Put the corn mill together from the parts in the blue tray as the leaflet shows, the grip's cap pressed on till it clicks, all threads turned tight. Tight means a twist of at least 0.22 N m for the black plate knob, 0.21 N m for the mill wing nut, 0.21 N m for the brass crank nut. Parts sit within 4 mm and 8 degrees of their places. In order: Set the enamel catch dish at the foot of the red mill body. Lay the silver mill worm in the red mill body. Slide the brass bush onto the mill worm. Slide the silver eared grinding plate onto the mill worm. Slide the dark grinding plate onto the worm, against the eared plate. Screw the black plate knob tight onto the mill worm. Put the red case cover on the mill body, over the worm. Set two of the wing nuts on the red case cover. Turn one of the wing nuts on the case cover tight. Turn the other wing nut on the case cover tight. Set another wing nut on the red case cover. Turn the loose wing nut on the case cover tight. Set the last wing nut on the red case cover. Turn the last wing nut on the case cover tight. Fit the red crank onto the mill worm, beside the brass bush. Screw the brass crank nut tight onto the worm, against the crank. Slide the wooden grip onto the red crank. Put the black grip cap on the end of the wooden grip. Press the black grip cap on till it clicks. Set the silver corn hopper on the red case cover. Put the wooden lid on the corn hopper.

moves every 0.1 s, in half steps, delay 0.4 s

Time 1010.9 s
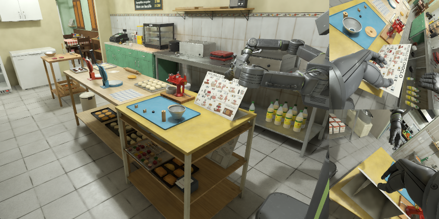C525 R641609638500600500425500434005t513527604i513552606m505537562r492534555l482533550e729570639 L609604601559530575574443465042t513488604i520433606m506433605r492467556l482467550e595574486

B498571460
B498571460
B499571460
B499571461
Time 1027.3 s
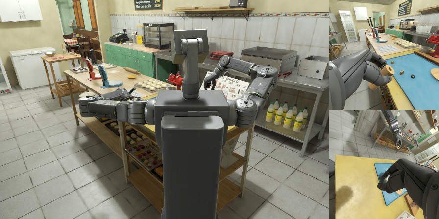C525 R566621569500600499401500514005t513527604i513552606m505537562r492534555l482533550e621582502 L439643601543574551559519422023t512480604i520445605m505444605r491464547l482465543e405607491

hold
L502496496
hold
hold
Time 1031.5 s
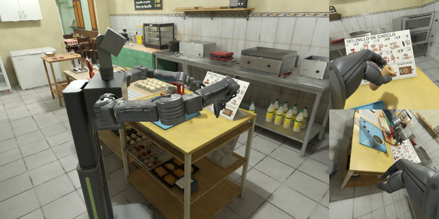C525 R558621485499600500501500600005t513527604i513552606m505537562r492534555l482533550e498582421 L571641621554579472432522430023t513480604i520445605m505444605r491464547l482465543e457605634

hold
hold
hold
hold
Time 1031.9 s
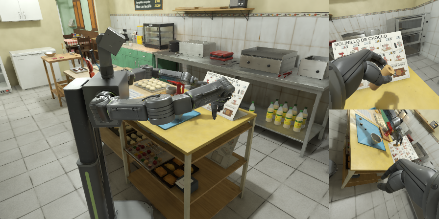C525 R555621482499600500507500600005t513527604i513552606m505537562r492534555l482533550e492582422 L576641617552579469428522434023t513480604i520445605m505444605r491464547l482465543e463605637

hold
hold
hold
hold
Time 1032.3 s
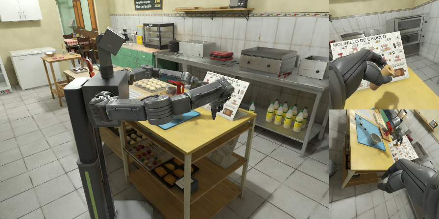C525 R554621481499600500507500600005t513527604i513552606m505537562r492534555l482533550e491582422 L577641617552579469428522435023t513480604i520445605m505444605r491464547l482465543e464605638

hold
L497502506504498501500
L495510519508498503500
L490524541517494507500
L486538561525492508500
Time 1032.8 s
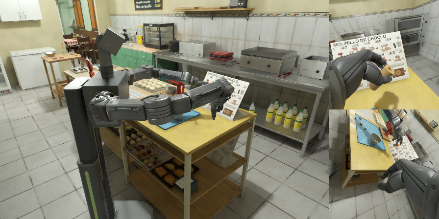C525 R554621482499600500507500600005t513527604i513552606m505537562r492534555l482533550e491582422 L576641617552579469428522435023t513480604i520445605m505444605r491464547l482465543e464605638

L483550580533488511500
L483558597538486514500
L482564604542484515500
L481566606544484515500
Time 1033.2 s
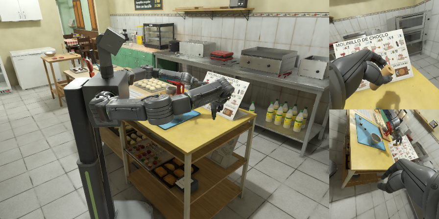C525 R554621481499600500507500600005t513527604i513552606m505537562r492534555l482533550e491582422 L575645623551583476429525435023t513480604i520445605m505444605r491464547l482465543e463606638

L479568608544484517500
L479568608544484517500e521520485
L479570608546484517500e527524480
L481568606546484515500e537530473
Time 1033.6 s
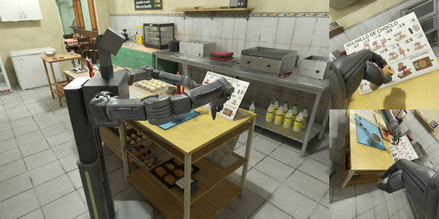C525 R554621482499600500507500600005t513527604i513552606m505537562r492534555l482533550e491582422 L573654638546589496431533435023t513480604i520445605m505444605r491464547l482465543e463607638

L482562598542484515500
L484554587537486512500
L488540565527490508500
L489528543519494505500
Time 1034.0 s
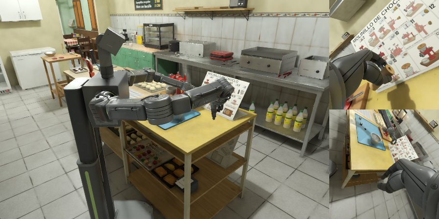C525 R554621482500600500507500600005t513527604i513552606m505537562r492534555l482533550e491582422 L570668660534590526433543439023t513480604i520445605m505444605r491464547l482465543e467612635

L493514521512496504500
hold
hold
hold
